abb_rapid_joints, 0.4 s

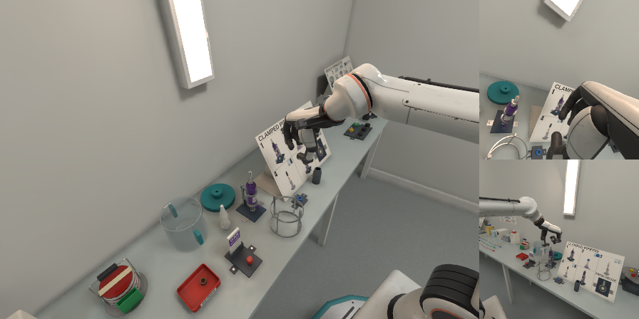R joints -5 -22 112 -32 59 11, 530 11 290, 10 0 -100, 96 -26 9, 16, tips 24 38 155, 25 90 156, 9 62 104, -14 57 93, -30 56 83. Torso joints 345. Base. Camera 159 446 702, 68 -42 -60, -57 -81 -9
MoveAbsJ [-4.8,-22.3,112.3,-32.1,58.7,10.9], vmax, fine, tool0;
g_MoveTo 16.2;
Set_thumb [23.9,38.2,154.6];
Set_index [24.8,89.8,155.6];
Set_middle [9.2,61.5,103.9];
Set_ring [-14.1,56.8,92.9];
Set_little [-29.9,55.5,83.3];
Set_torso [345.1];
Set_base [0.0,0.0,0.0];

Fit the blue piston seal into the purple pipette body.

MoveAbsJ [0.5,-20.1,119.5,-33.4,50.3,18.2], vmax, fine, tool0;
g_MoveTo 14.2;
Set_thumb [24.9,41.2,154.6];
Set_index [24.8,91.8,156.6];
Set_middle [9.2,61.5,105.9];
Set_ring [-14.1,56.8,93.9];
Set_little [-29.4,55.5,84.3];
